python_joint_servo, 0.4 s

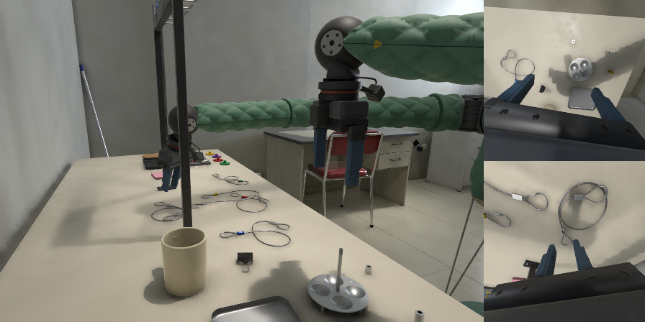R joints 92 10 -94 29 79 -79 56, 1157 -209 71, 24 -18 -95, 59 81 -1, 33. L joints 103 40 -91 91 99 -97 51, 849 204 212, 0 0 -100, 0 100 0, 110. Torso joints 457. Camera 1111 689 351, -19 -96 -23, -98 19 0
right.servo_j([1.601, 0.172, -1.633, 0.501, 1.373, -1.385, 0.981])
right.gripper.move(0.033)
left.servo_j([1.797, 0.703, -1.592, 1.587, 1.735, -1.688, 0.892])
left.gripper.move(0.110)
torso.move(0.457)

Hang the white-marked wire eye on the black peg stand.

right.servo_j([1.591, 0.161, -1.632, 0.475, 1.370, -1.376, 0.968])
right.gripper.move(0.023)
left.servo_j([1.796, 0.702, -1.591, 1.584, 1.736, -1.688, 0.890])
torso.move(0.456)
